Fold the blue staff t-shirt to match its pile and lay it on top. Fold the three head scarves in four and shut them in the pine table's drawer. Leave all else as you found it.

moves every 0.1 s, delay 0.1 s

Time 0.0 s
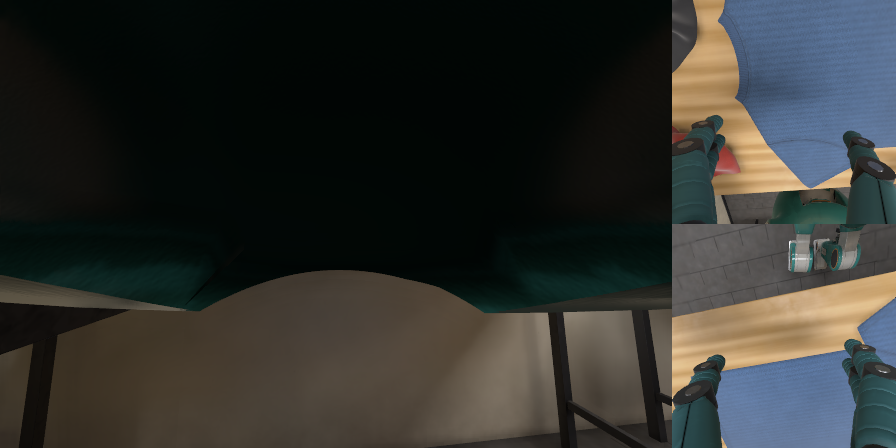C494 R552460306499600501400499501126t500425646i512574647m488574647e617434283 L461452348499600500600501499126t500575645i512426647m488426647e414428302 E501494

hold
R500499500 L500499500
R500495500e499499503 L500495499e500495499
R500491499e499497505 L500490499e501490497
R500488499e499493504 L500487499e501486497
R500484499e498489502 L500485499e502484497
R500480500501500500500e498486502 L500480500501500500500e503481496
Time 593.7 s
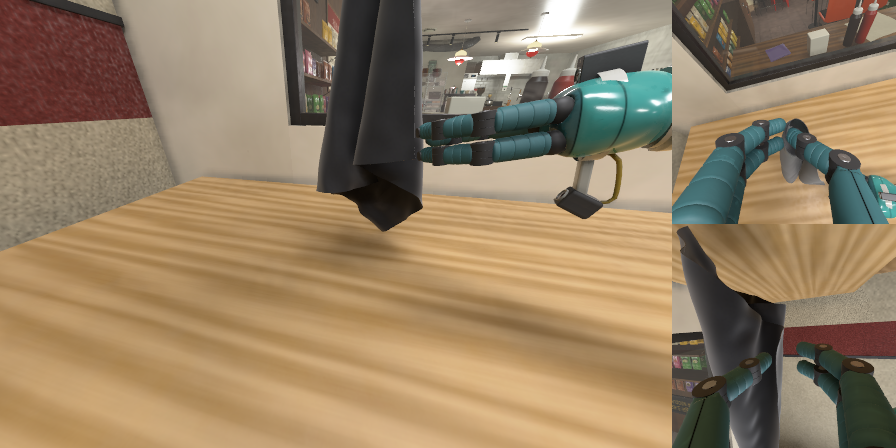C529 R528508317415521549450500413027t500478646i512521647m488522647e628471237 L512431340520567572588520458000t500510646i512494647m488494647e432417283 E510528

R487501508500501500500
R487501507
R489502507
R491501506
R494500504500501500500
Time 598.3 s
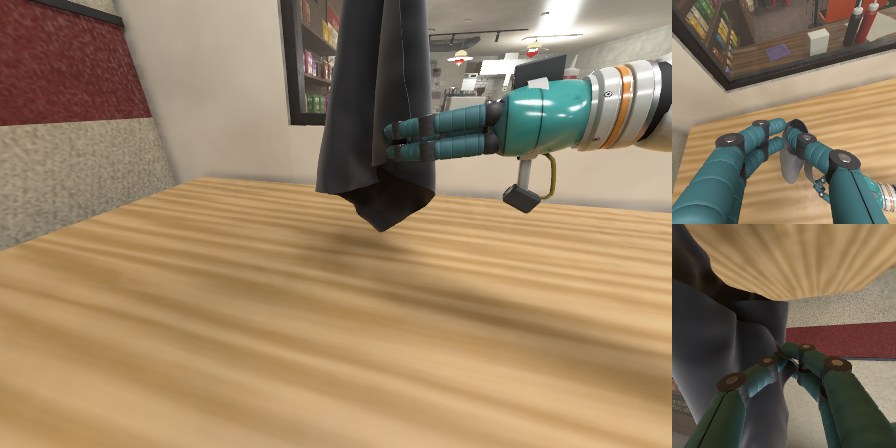C529 R520509322416521550449500414000t500496647i512506647m488505648e623476244 L512431340520567572588520458000t500510646i512494647m488494647e432417283 E510528

hold
hold
hold
hold
R502498499500500498500 L497501498500502500500t500484492m500513494
R504495497501501497500 L494503497500504500500t500485493i500511495m500512495
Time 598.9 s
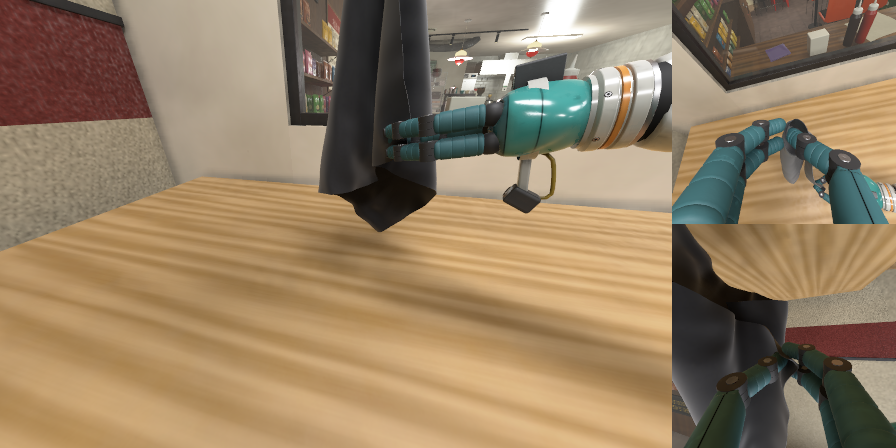C529 R520509322416521550449500414000t500496647i512506647m488505648e623476244 L512431340520567572588520458000t500510646i512494647m488494647e432417283 E510528

R506491495501502495500 L489504496501507500500t500486494m500511495
R507489494500503493500 L486506494501510500500t500487494i500510495
R508487494500503492500 L485506493501511501500m500510495
R508488494500503492500 L485507494501511501500i500509496m500510496
R508488494501503492500 L486507494501510500500t500488495
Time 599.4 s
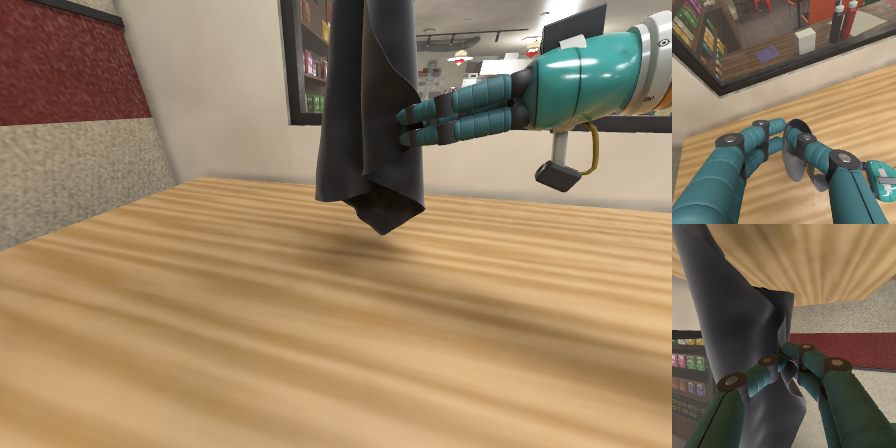C529 R524504319421529554446506416000t500496647i512506647m488505648e625465242 L506434337529566569581521445000t500510646i512494647m488494647e420421283 E510528

R508488494500503492500 L486507494501510500500
R508488494500503492500 L486507493500511501500
R507488493500502492500 L485507493500511501500
R507488493500502492500 L485508494501511500500
R507488494501503492500m500488495 L486508494501511500500m500509496
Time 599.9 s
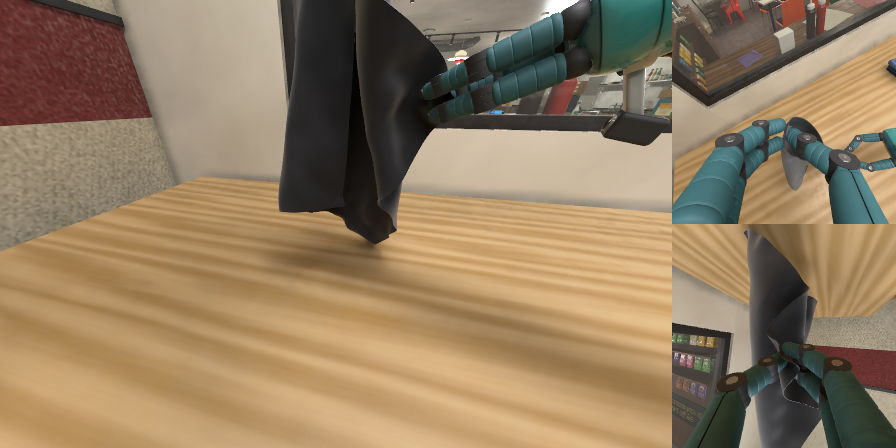C529 R528498316429540558443515419000t500496647i512506647m488505648e625449238 L499438333542565563568523430000t500510646i512494647m488493647e406427281 E510528

R506488494500503492500e496475491 L486508493501511501500
R506488494500503492500e494474491 L487507493501511501500
R506488493501503492500 L487507494501511500500
R506489493500503492500 L486507494500511500500
R506489494500503492500 L486509493500511501500
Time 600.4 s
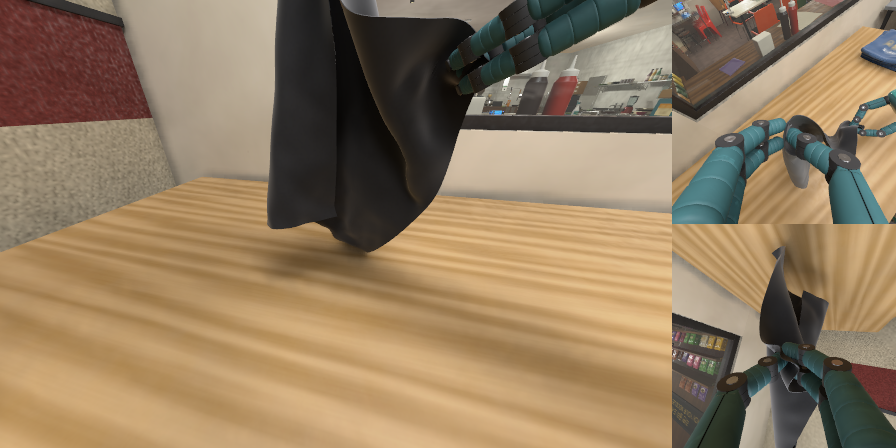C529 R532491313439548563441525423000t500496647i512506647m488505648e622435232 L491442330554564554552525418000t500510646i512494647m488493647e394433276 E510528

R505488494500502492500 L487508493501511500500
R505489493499502492500 L487508494501510500500
R505489494498501493500 L487507494502510500500
R505489494497501493500e488474489 L487508493502511501500
R505488494497501493500e491480489 L487508493502511501500
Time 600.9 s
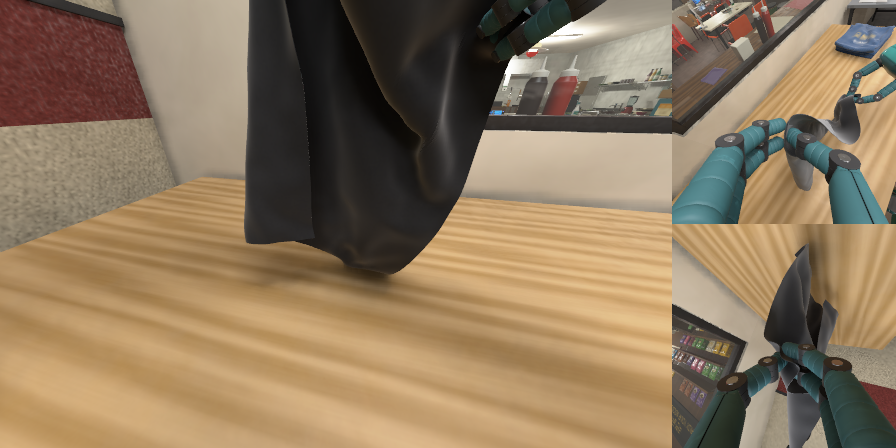C529 R536485309449557564442533425000t500496647i512506647m488505648e617420226 L484447326564563544534527410000t500510646i512494647m488493647e385439270 E510528

R505488493498501494500e492485488 L487508494502511500500
R505488494498501494500e495490490 L488508494502511500500
R504490494497501493500e500498494 L488510494501510500500e489506490
R505490494497501493500e504503495 L488510493501511500500
R504486493498501494500e503499492 L488505492503511500500
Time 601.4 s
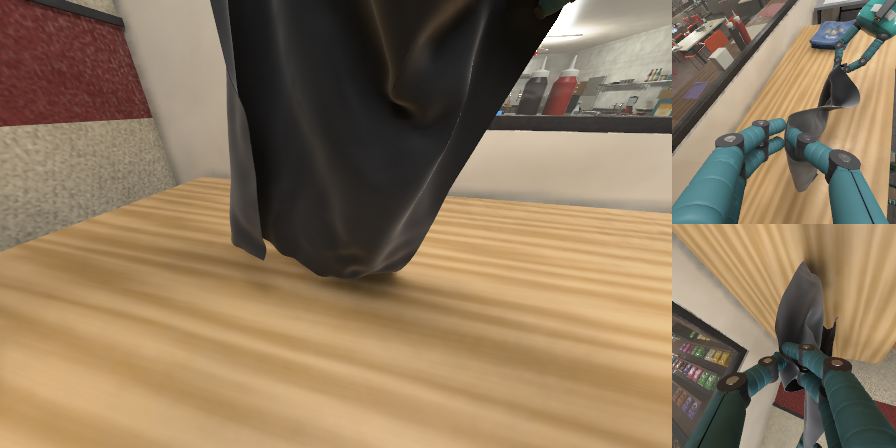C529 R539479306459566562445536425000t500496647i512505647m488505648e614413221 L477452322571563531515530406000t500510646i512494647m488493647e378443265 E510528

R504488492497501494500e500498495 L487508493502511501500
R504489493497501493500e499498497 L487509494502511500500
R504490494497501493500e500498497 L488510494501511500500
R504489494498501493500e499497497 L489509493502511501500
R504489493498501493500e498497498 L489508493502510500500
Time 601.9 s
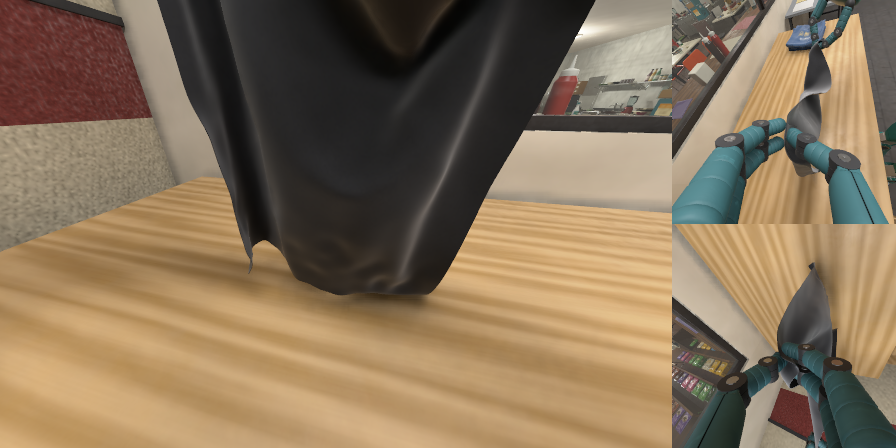C529 R541472302468574560448539424000t500496646i512505647m488505648e615413218 L471456317577562518495534406000t500510646i512494647m488493647e374445259 E510528

R503489493497501494500e498497499 L488509493502510500500
R503489493497501494500e498498500 L488510493502511501500
R503488493498501493500e497496499 L489508493502511501500
R503490493497501493500e496495500 L490509494501510500500
R502492495498501495500e497497501 L492507495501508500500
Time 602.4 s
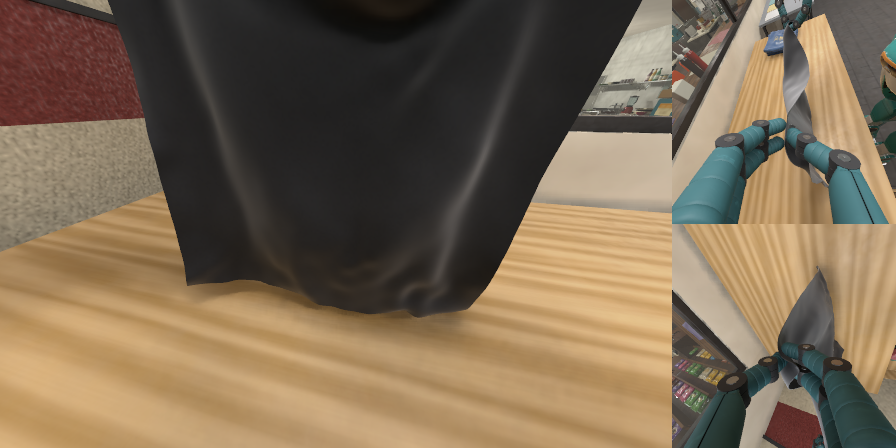C529 R544466297479580557452542423000t500496646i512505647m488505648e614412217 L464461313579562505476538411000t500510646i512494647m488493647e371447256 E510528

R501495497499501497500e501501502 L495505496501506500500
Re500500501
L499501500
hold
R500500500 L500500500
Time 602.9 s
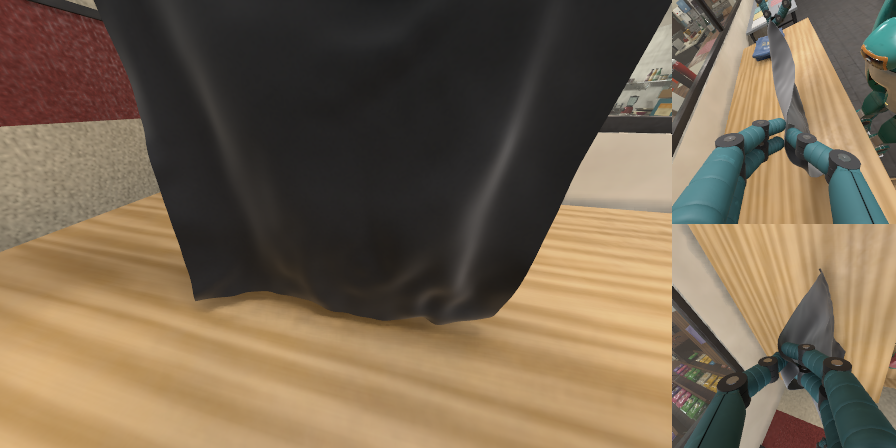C529 R544464296484582555453543423000t500496646i512505647m488505648e613411217 L462463311579561499468540414000t500510646i512494647m488493647e371448256 E510528

hold
hold
hold
E499497
E496481
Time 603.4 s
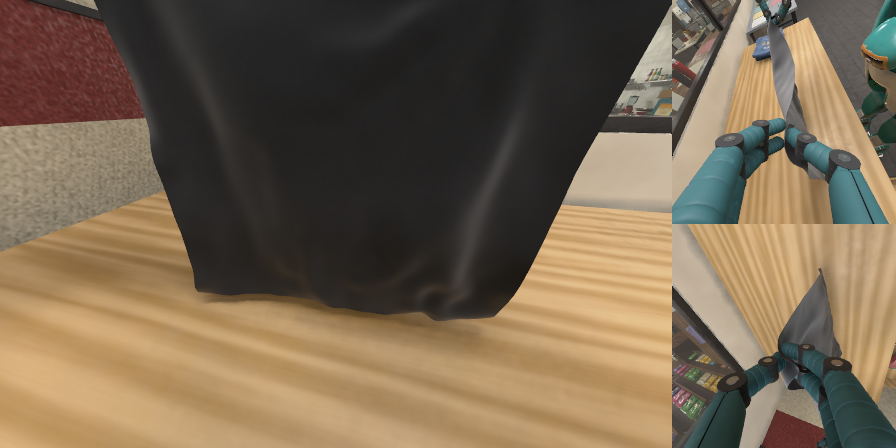C529 R544463296484582555453543423000t500496646i512505647m488505648e613411217 L462463311579561499468539414000t500510646i512494647m488493647e371448256 E510528

E491452
E486423
E484407
E485412
E489438
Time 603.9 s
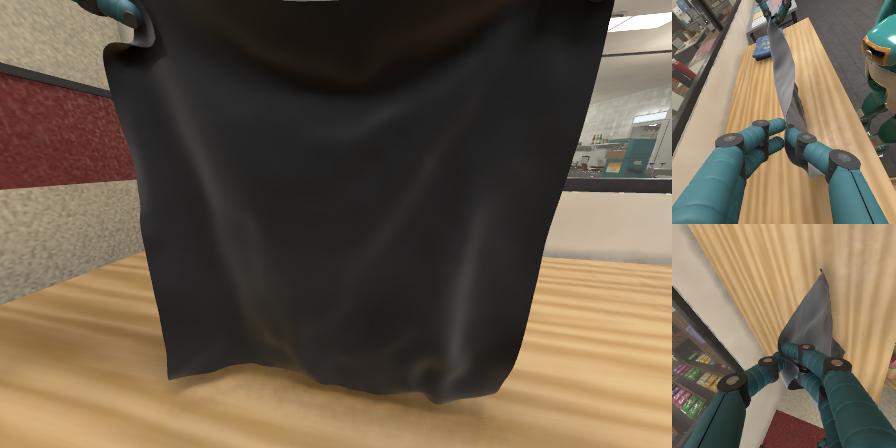C513 R541469297481582554457543421000t500496646i512505647m488505648e613417222 L458469309579561503473539412000t500510646i512494647m488493647e369454248 E507512

hold
hold
hold
hold
hold
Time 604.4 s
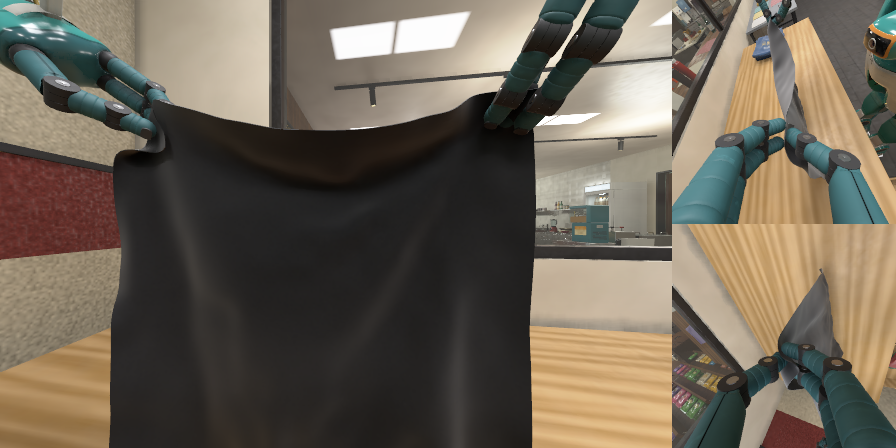C501 R538474299479582554460543419000t500496646i512505647m488505648e613422227 L455474307579561506476539411000t500510646i512494647m488493647e369459244 E505500

hold
hold
hold
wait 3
L498500501
L497500501
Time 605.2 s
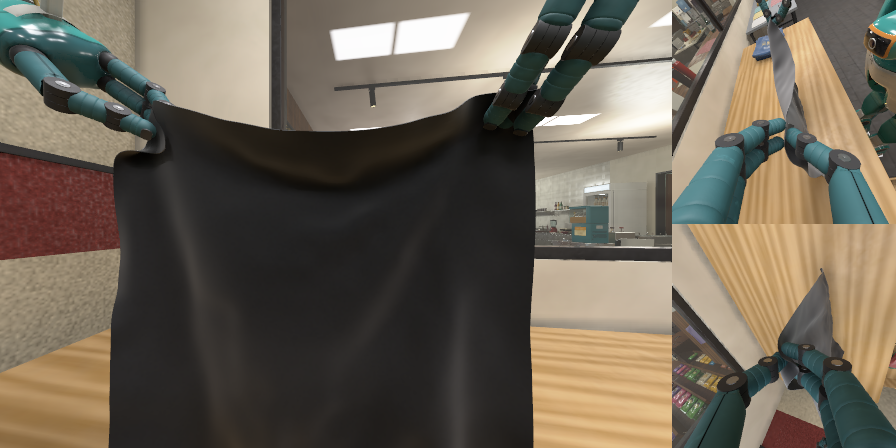C501 R538474299479582554460543419000t500496646i512505647m488505648e613422227 L454474307579561506476539411000t500510646i512494647m488493647e369459244 E505500

hold
hold
hold
hold
B493498498
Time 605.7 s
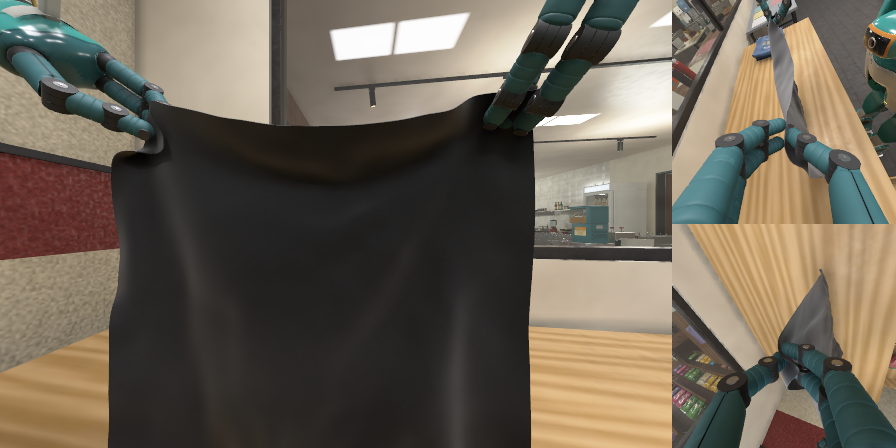C501 R538474299479582554460543419000t500496646i512505647m488505648e613422227 L454474308579561506476539411000t500510646i512494647m488493647e369459244 E505500

B479495494
B465491490
L501496493501500501500 B454489487
B447487485
B447487485
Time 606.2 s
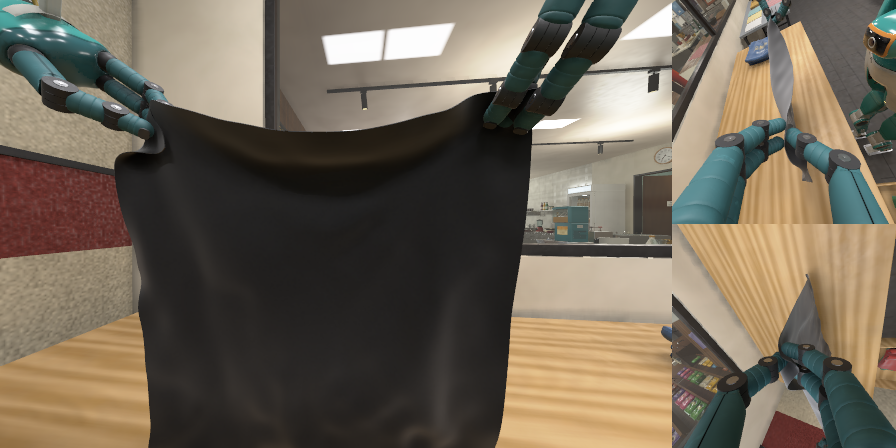C501 R538474299479582554460543419000t500496646i512505647m488505648e613422231 L454474308578562506476539411000t500510646i512494647m488493647e368459246 E505500

B453489487
L499502502 B462491489
B475494493
hold
hold
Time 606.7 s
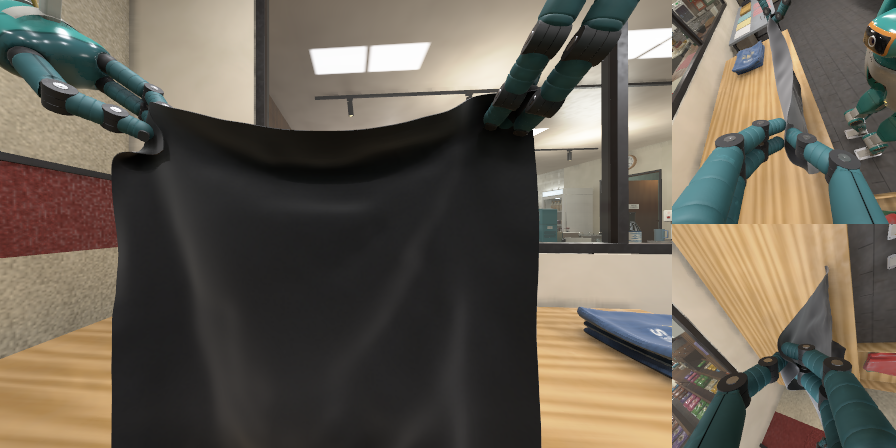C500 R538474299479581554460543419000t500496646i512505647m488505648e613422229 L454474308578562507476540411000t500510646i512494647m488493647e368459246 E505500

hold
hold
hold
hold
L500500500
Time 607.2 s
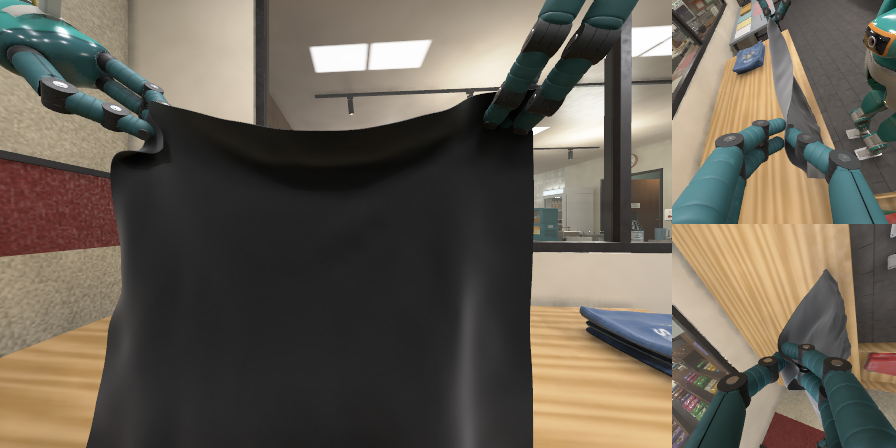C501 R538474299479582554460543419000t500496646i512505647m488505648e613422228 L454474308578562506476540411000t500510646i512494647m488493647e369459244 E505500

hold
hold
hold
R500500499
E499504
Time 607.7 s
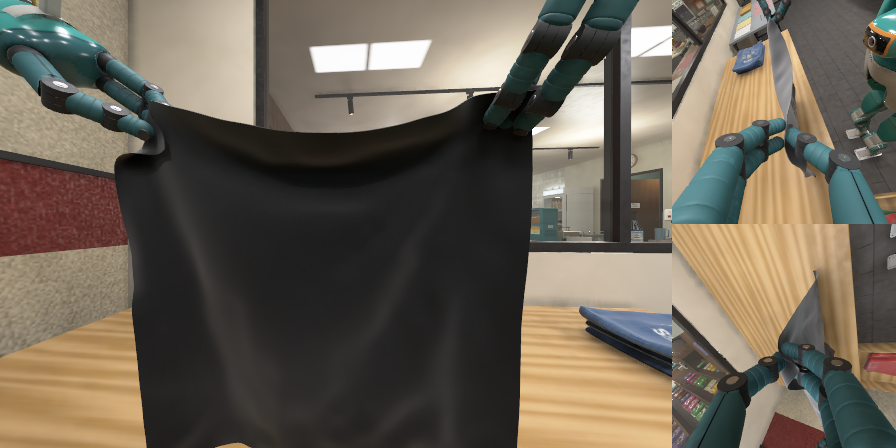C501 R538474299479582554460543419000t500496646i512505647m488505648e613422227 L454474308578562506476539411000t500510646i512494647m488493647e369459244 E505500

E497523
E492554
E488585
L500500500 E485604
E485604
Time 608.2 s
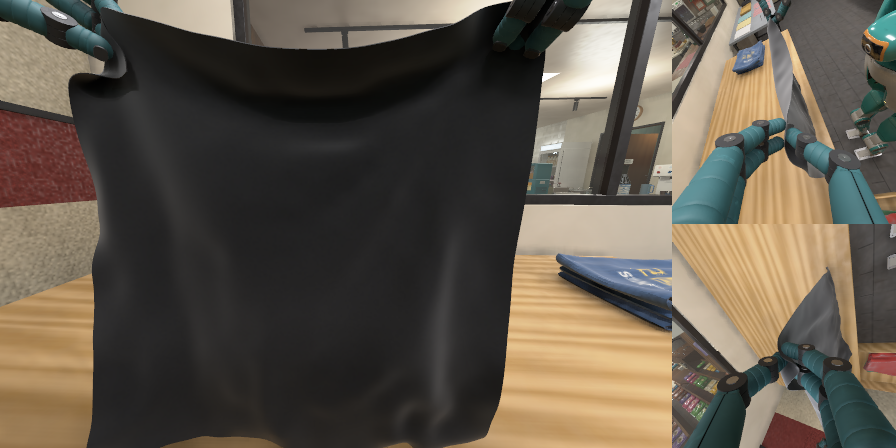C515 R536469300477582553463543418000t500496646i512505647m488505648e613416231 L451468305578562509479539410000t500510646i512494647m488493647e368453239 E503514

E488585
E493552
hold
hold
hold
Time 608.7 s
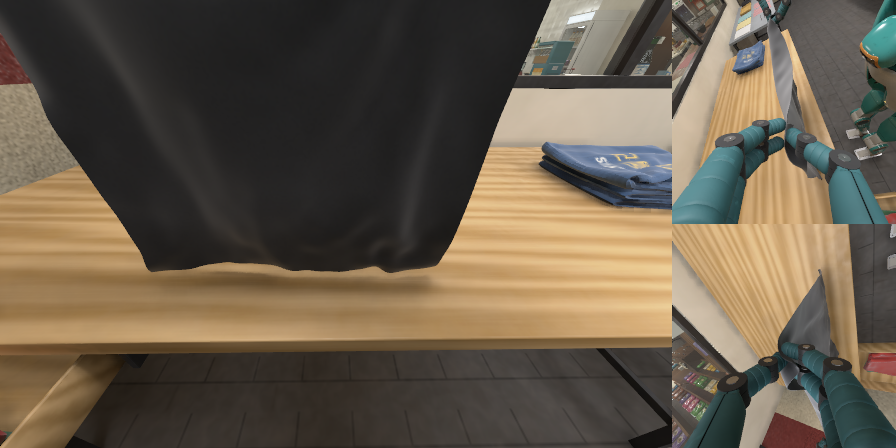C535 R532461303475582552467543416000t500496646i512505647m488505648e613408238 L447461304577562513484539410000t500510646i512494647m488493647e368446234 E500535

hold
hold
hold
hold
hold
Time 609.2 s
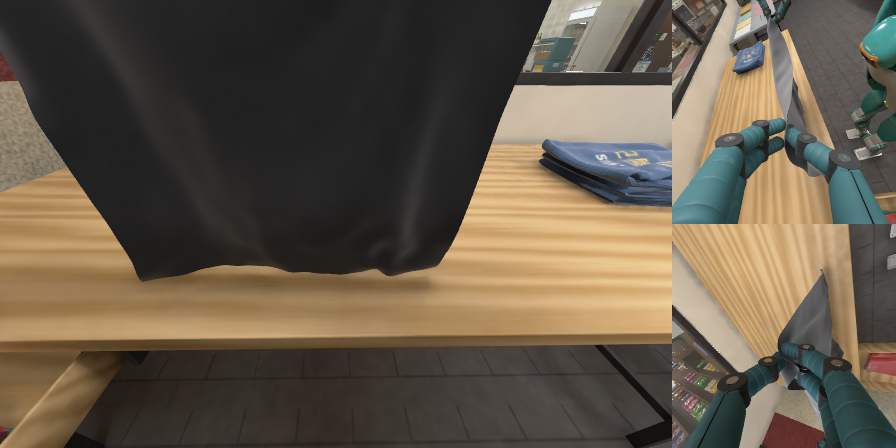C536 R532461303475582552467543416000t500496646i512505647m488505648e613408238 L447461304577562513484539410000t500510646i512494647m488493647e368446234 E500535

hold
hold
hold
hold
hold
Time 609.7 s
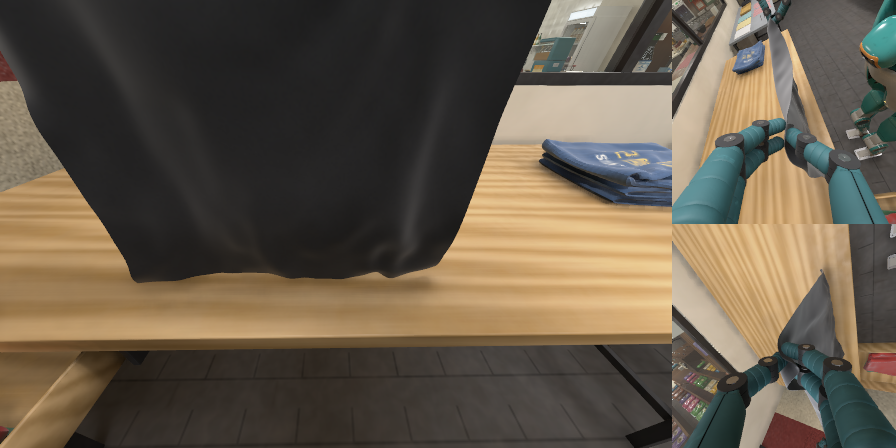C536 R532461303475582552467543416000t500496646i512505647m488505648e613408238 L447461304577562513484539410000t500510646i512494647m488493647e368446234 E500535

hold
hold
hold
hold
hold
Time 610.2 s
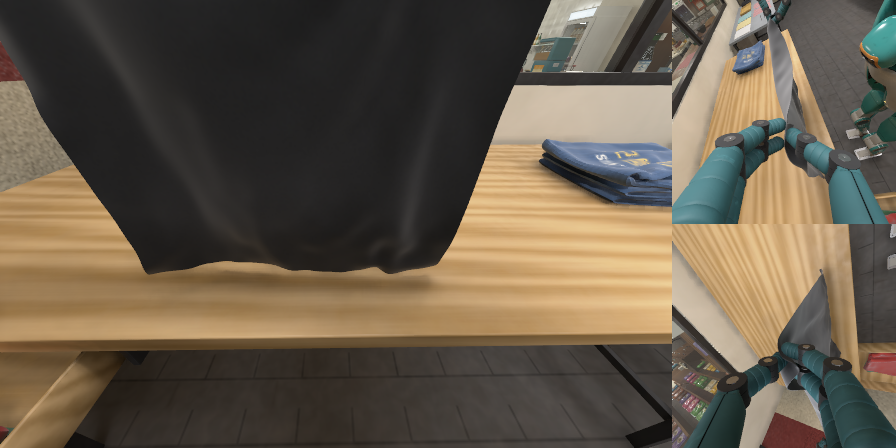C536 R532461303475582552467543416000t500496646i512505647m488505648e613408238 L447461304577562513484539410000t500510646i512494647m488493647e368446234 E500535

hold
hold
hold
hold
hold
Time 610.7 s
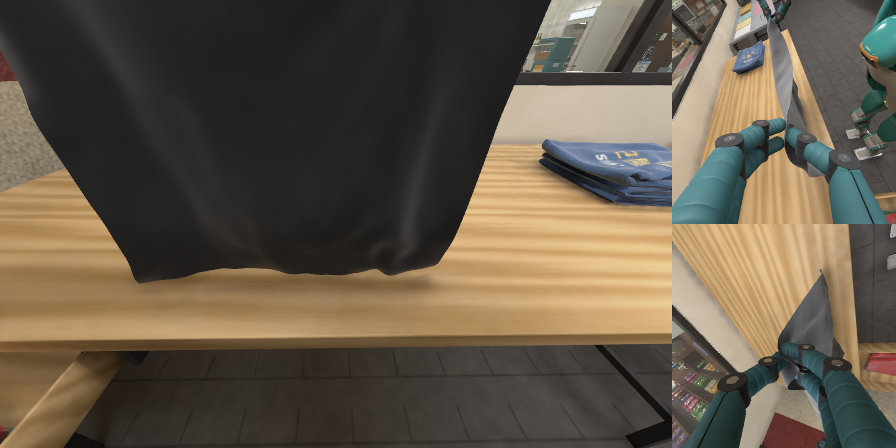C536 R532461303475582552467543416000t500496646i512505647m488505648e613408238 L447461304577562513484539410000t500510646i512494647m488493647e368446234 E500535

hold
hold
hold
hold
hold
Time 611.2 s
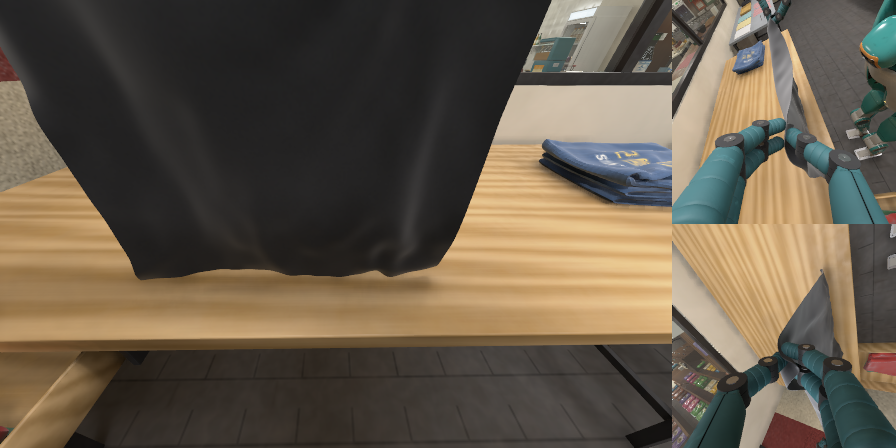C536 R532461303475582552467543416000t500496646i512505647m488505648e613408238 L447461304577562513484539410000t500510646i512494647m488493647e368446234 E500535

hold
hold
hold
hold
hold
R500500497500499500500 L500500496
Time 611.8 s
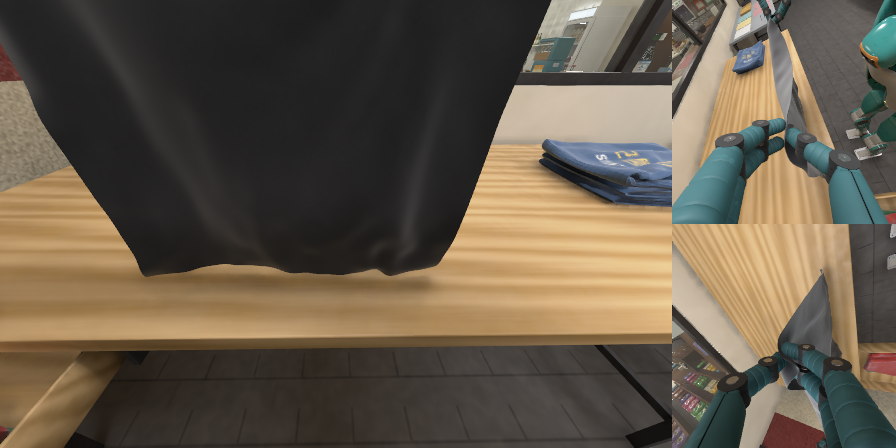C536 R532461303475582552467543416000t500496646i512505647m488505648e613408238 L447461304577562513484539410000t500510646i512494647m488493647e368446234 E500535

R500500494499498501500 L500500491
R501500488498496502500 L500500485
R501500484498495503500 L500501480
R501501483498494504500 L501501478
R501502482497494504500 L501501478
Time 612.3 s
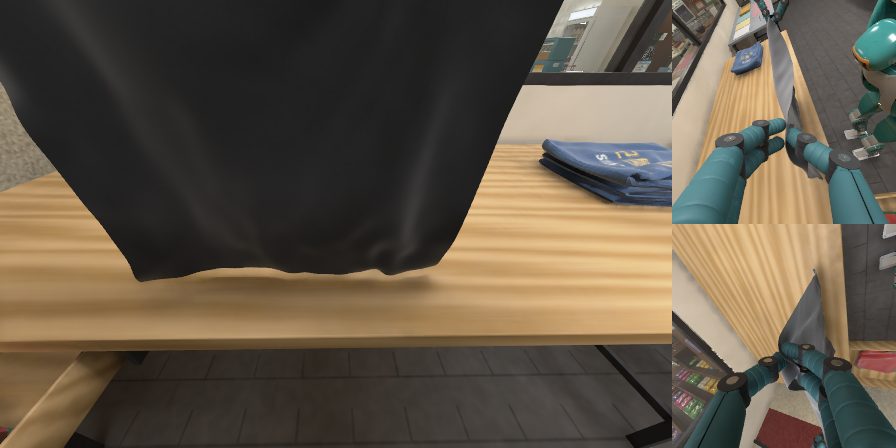C536 R532461298470582548471540413000t500496646i512505647m488505648e617411235 L447461298577562513484539409000t500510646i512494647m488493647e367444227 E500535

R501503482497494503500 L500503479500501500500
R501503482497493503500 L500504479
R501506481497493504500 L500506479500502500500
R501509481497494504500 L500508480499503500500
R500512483498495503500 L500511483499503500500
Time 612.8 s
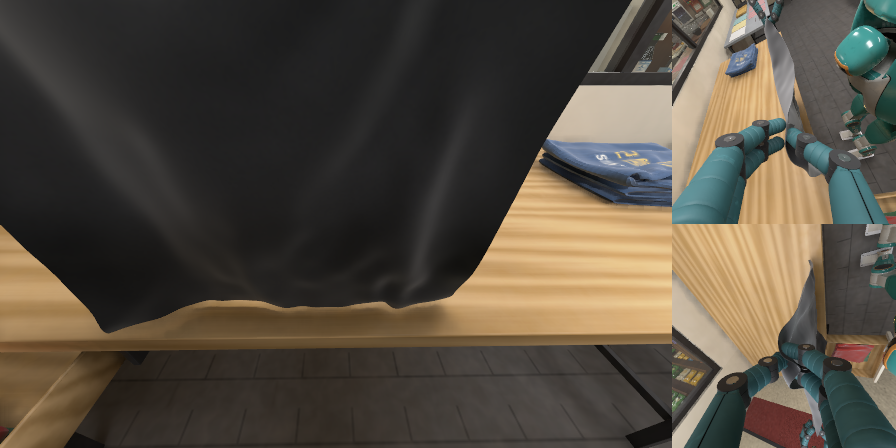C536 R533463288459582540479534408000t500496646i512505647m488505648e624417231 L447463286578562512483540410000t500510646i512494647m488493647e366439215 E500535

R500515486498496502500 L500515486500503500500
R500518491497496502500 L500518491
R501520496497495502500e502505499 L500520496500502500500
R501522499497496501500e502503501 L500522499
R500521502497497500500 L500521502500500500500
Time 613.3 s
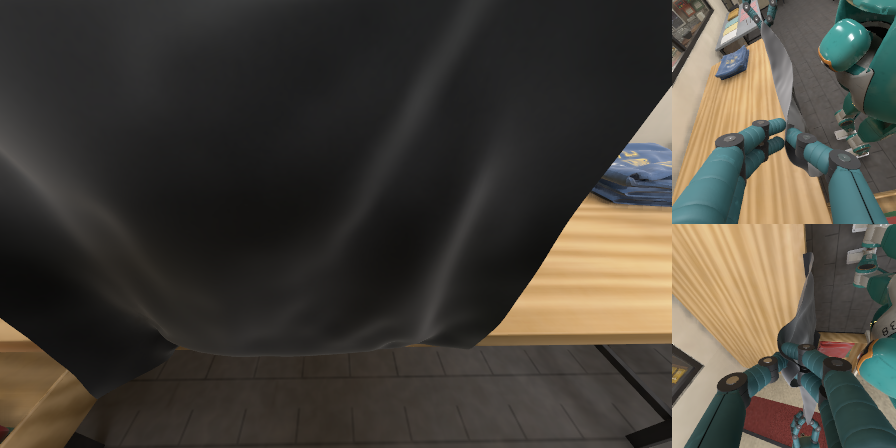C536 R533472281452582532486529405000t500496647i512505647m488505648e628422228 L448472280578562508478539411000t500510646i512494647m488493647e367437209 E500535

R500519504498497499500 L499520504
R500516507499498498500 L499517507500499500500
R499510514501501497500 L500510513500498500500
R499504520503503497500 L500504519
R499501521503504497500 L499501522500498500500
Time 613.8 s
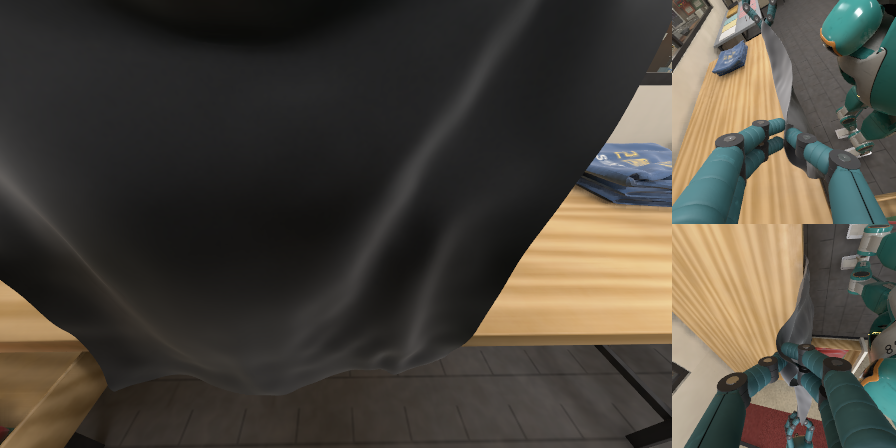C536 R533482285453583528490527404000t500496647i512505647m488505648e626422233 L447481283578561509480539410000t500510646i512494647m488493647e366440212 E500535

R499500522503503497500 L499500522
R500500521503503497500 L500500522
R500500521503503497500e488491510 L500501522500498500500
R499501522503503497500 L500501522
R499501522503503497500 L499501522500498500500
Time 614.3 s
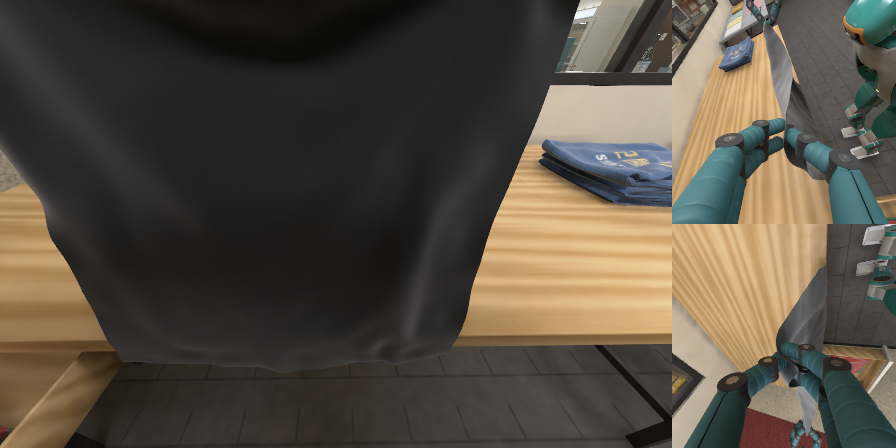C536 R532482297460584536486533407000t500496647i512505647m488505648e620418240 L447482295578561511482539410000t500510646i512494647m488493647e365446223 E500535

R500502522503503497500 L499502522
R500503521502502497500 L500504521501499501500
R499506520501501497500 L500506520501499501500e504505516
R499507520501501497500 L500507520501498501500
R500509520501501498500 L499508520
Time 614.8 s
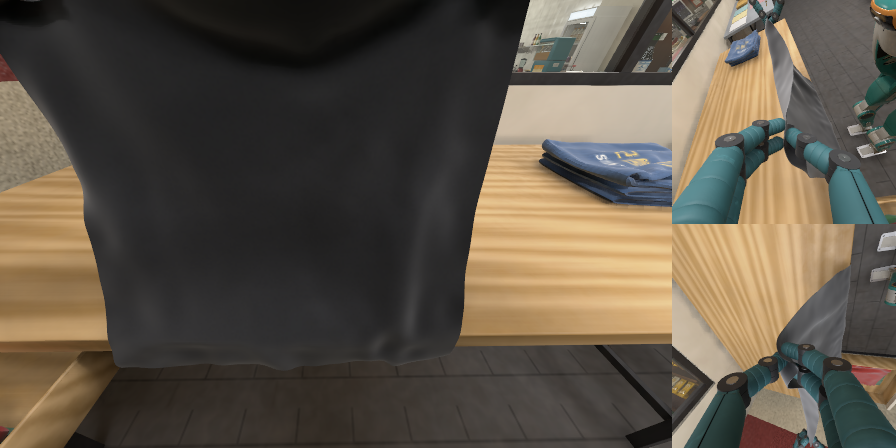C536 R532484309466585540485537408000t500496647i512505647m488505648e614416247 L447484307577562513483539410000t500510646i512494647m488493647e367451234 E500535

R500510519501501498500 L499511519500499501500
R500511519501501497500e487498513 L500512519500499501500
R499511519501501497500 L500511519
R499511518501501497500 L500512518501499501500
R500511518501501497500 L500511518
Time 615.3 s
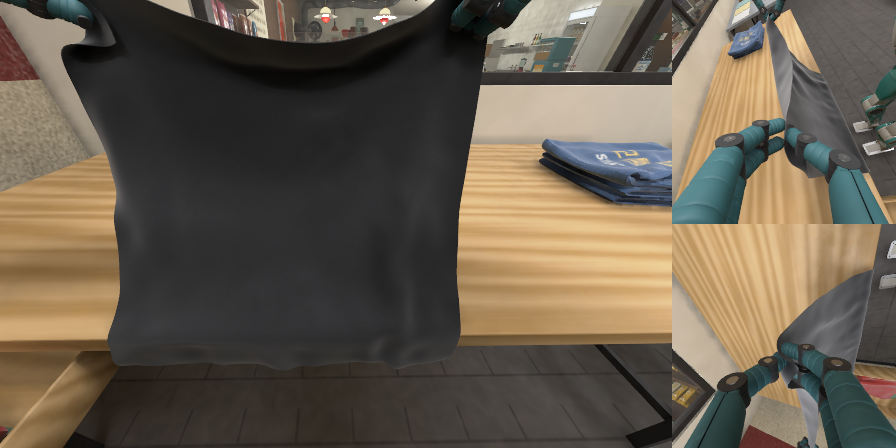C536 R532489320471586542485539409000t500496646i512505647m488505648e608416255 L447489318576563514484539409000t500510646i512494647m488493647e369455243 E500535

R500512518501501497500 L500513518
R499513517501502498500 L499514518500498501500
R499513518502502498500 L499513517
R500512518502501497500 L500512517
R500512518e488503511 L500512518501499501500
